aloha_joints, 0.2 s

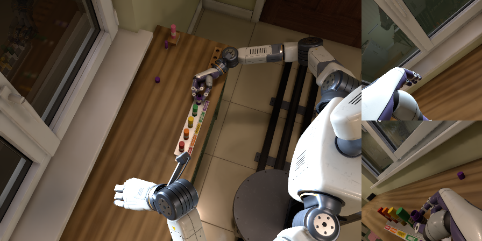R joints 19 54 -37 85 143 -44 -18, 525 -212 821, -16 95 -28, 98 18 2, 5, tips 15 34 124, 15 63 125, 6 45 63, -10 43 55, -22 42 51. L joints 96 59 -56 104 76 -100 39, 539 307 1171, 0 0 -100, -100 0 0, 96, tips 15 12 123, 21 -106 124, 4 -106 125, -13 -107 122, -28 -104 102. Torso joints 642. Base. Camera 380 467 2144, 13 -38 -92, -94 -33 1
[1.669, 1.024, -0.979, 1.813, 1.328, -1.742, 0.686, 1.00, 0.015, 0.012, 0.123, 0.021, -0.106, 0.124, 0.004, -0.106, 0.125, -0.013, -0.107, 0.122, -0.028, -0.104, 0.102, 0.339, 0.936, -0.645, 1.478, 2.494, -0.765, -0.318, 0.06, 0.015, 0.034, 0.124, 0.015, 0.063, 0.125, 0.006, 0.045, 0.063, -0.010, 0.043, 0.055, -0.022, 0.042, 0.051, 0.642, 0.000, 0.000, 0.000]

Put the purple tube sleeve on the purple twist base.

[1.669, 1.024, -0.979, 1.813, 1.328, -1.742, 0.686, 1.00, 0.015, 0.012, 0.123, 0.021, -0.106, 0.124, 0.004, -0.106, 0.125, -0.013, -0.107, 0.122, -0.028, -0.104, 0.102, 0.337, 0.927, -0.644, 1.465, 2.492, -0.770, -0.327, 0.00, 0.016, 0.043, 0.121, 0.017, 0.054, 0.122, 0.006, 0.045, 0.063, -0.010, 0.044, 0.055, -0.022, 0.042, 0.051, 0.642, 0.000, 0.000, 0.000]
